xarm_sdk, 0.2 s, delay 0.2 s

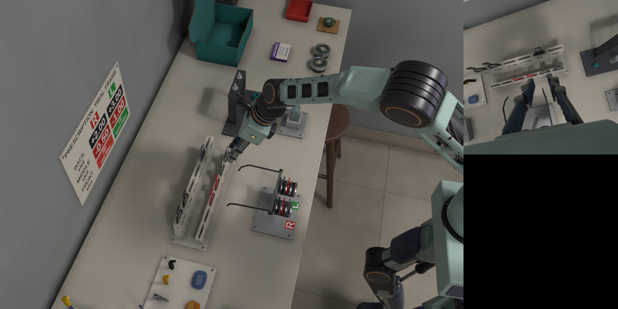R 625 -151 161, 40 -3 -92, -9 -100 -1, 33. Camera 489 653 1247, 10 -59 -80, -98 -18 0
arm.set_servo_cartesian([625.4, -151.1, 161.5, -179.7, -23.4, -5.3])
arm.set_gripper_position(204)

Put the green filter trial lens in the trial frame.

arm.set_servo_cartesian([648.4, -164.7, 96.8, -179.7, -24.2, -5.4])
